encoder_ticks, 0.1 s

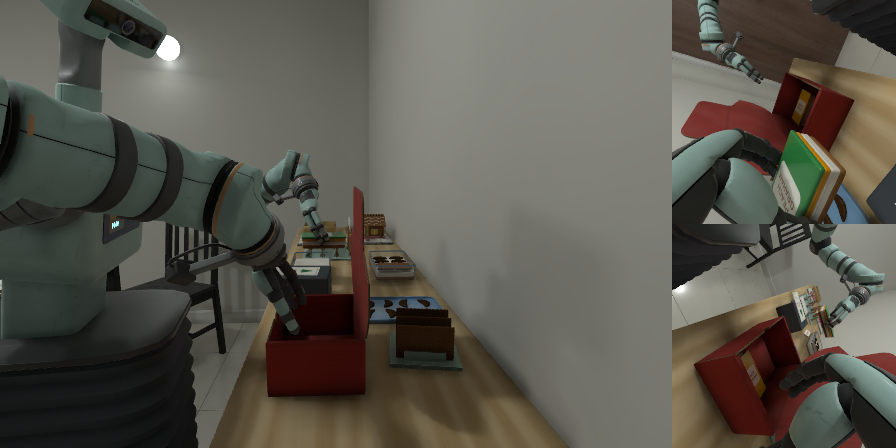R joints 22 102 -24 140 106 -33 -35, 371 -234 154, 41 1 -91, 12 99 6, 66, tips 12 0 105, 18 79 106, 4 79 105. L joints 40 55 -15 118 114 -89 -29, 465 175 174, 42 -11 -90, 13 99 -6, 52, tips 13 -7 105, 18 -71 106, 3 -72 105. Torso joints 237. Base. Camera 341 -750 347, 16 97 -15, 99 -17 -1
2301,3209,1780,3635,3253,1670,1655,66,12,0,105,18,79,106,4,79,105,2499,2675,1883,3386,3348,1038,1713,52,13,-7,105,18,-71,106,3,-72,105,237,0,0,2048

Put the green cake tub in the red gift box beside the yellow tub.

2301,3209,1780,3635,3254,1670,1654,66,12,0,105,18,79,106,4,79,105,2552,2660,1824,3458,3302,1055,1829,37,12,-18,104,18,-65,106,3,-67,105,237,0,0,2048
